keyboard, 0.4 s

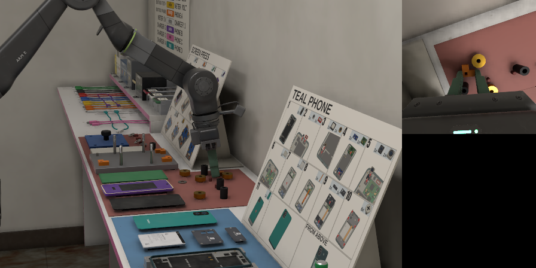R 42 482 1635, 18 98 1, 5 0 -100, 25. Base. Camera 498, 0 23 97, 100 -1 0

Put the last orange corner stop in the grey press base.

> a7 r59 x25
